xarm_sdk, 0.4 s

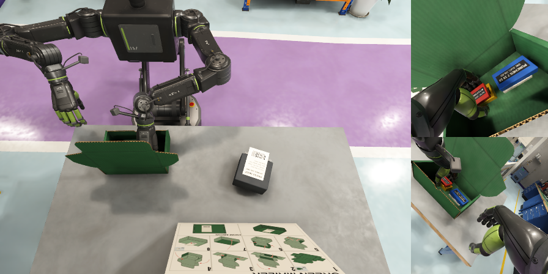R 462 -192 935, 1 1 -100, 96 26 2, 57, tips 15 11 125, 21 83 126, 4 83 125, -13 83 122, -27 84 109. L 581 44 832, 0 0 -100, -100 1 0, 54, tips 15 -12 124, 21 -81 126, 4 -81 125, -13 -81 121, -27 -83 109. Base. Camera 939 256 1657, -46 2 -89, 1 100 2
right.set_servo_cartesian([462.4, -192.2, 934.9, 179.1, -0.6, 105.3])
right.set_gripper_position(505)
right.move_thumb(15.1, 10.8, 124.6)
right.move_index(21.4, 82.6, 125.7)
right.move_middle(3.8, 82.9, 125.1)
right.move_ring(-13.0, 82.8, 121.7)
right.move_little(-27.3, 84.5, 108.9)
left.set_servo_cartesian([580.6, 43.9, 832.3, -179.9, 0.0, -90.3])
left.set_gripper_position(477)
left.move_thumb(14.6, -12.4, 124.1)
left.move_index(21.3, -81.2, 125.8)
left.move_middle(4.0, -81.3, 125.2)
left.move_ring(-12.7, -81.0, 121.4)
left.move_little(-27.5, -82.9, 109.2)
base.move(0.0, 0.0, 0.0)

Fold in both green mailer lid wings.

right.set_servo_cartesian([462.9, -192.3, 934.4, 179.1, -0.6, 105.3])
right.set_gripper_position(506)
right.move_thumb(15.1, 10.9, 124.6)
right.move_index(21.3, 83.3, 125.7)
right.move_middle(3.8, 83.4, 125.1)
right.move_ring(-13.0, 82.9, 121.7)
right.move_little(-27.4, 84.6, 108.9)
left.set_servo_cartesian([581.7, 44.0, 889.8, -179.9, 0.1, -90.3])
left.move_thumb(14.6, -12.6, 124.2)
left.move_index(21.3, -81.2, 125.7)
left.move_middle(4.0, -81.0, 125.2)
left.move_ring(-12.6, -81.4, 121.4)
left.move_little(-27.5, -83.3, 109.2)
base.move(-0.1, -0.1, 0.0)
